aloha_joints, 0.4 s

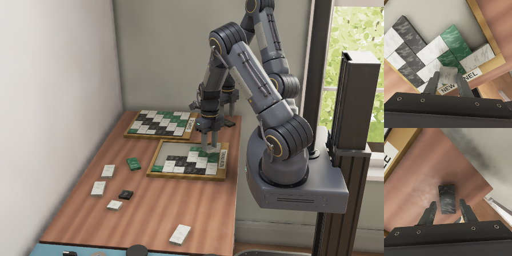R joints 43 21 -5 121 -28 25 18, 275 -446 41, 0 0 -100, -67 -74 0, 52. L joints -47 56 3 101 -26 45 30, 322 -102 67, 0 8 -100, -66 -75 -6, 38. Torso joints 528. Base. Camera 189 1340 864, 12 -89 -44, -99 -13 -2
[-0.827, 0.979, 0.049, 1.769, -0.459, 0.783, 0.530, 0.35, 0.754, 0.370, -0.088, 2.105, -0.484, 0.445, 0.314, 0.47, 0.528, 0.000, 0.000, 0.000]

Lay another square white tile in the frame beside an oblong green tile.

[-0.980, 1.168, -0.063, 1.436, -0.267, 0.927, 0.991, 0.26, 0.753, 0.370, -0.088, 2.106, -0.484, 0.445, 0.314, 0.47, 0.528, 0.000, 0.000, 0.000]
